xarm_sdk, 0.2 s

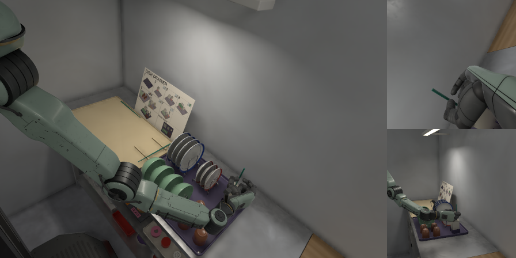R 728 -364 972, 69 72 -10, 70 -69 -16, 5, tips 22 39 128, 24 73 130, 8 53 89, -14 49 83. Base. Camera 60 -622 1729, 59 51 -63, 74 -65 16
arm.set_servo_cartesian([728.2, -364.1, 972.2, -122.8, -79.0, -11.5])
arm.set_gripper_position(35)
arm.move_thumb(22.1, 39.2, 128.4)
arm.move_index(24.0, 73.3, 130.3)
arm.move_middle(8.4, 52.8, 89.1)
arm.move_ring(-13.6, 49.4, 83.4)
base.move(0.0, 0.0, 0.0)

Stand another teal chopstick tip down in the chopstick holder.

arm.set_servo_cartesian([720.0, -371.1, 988.1, -121.8, -79.2, -12.4])
arm.set_gripper_position(36)
arm.move_thumb(22.1, 38.9, 128.5)
arm.move_index(23.9, 73.3, 130.3)
arm.move_middle(8.3, 53.0, 88.6)
arm.move_ring(-13.6, 48.3, 80.6)
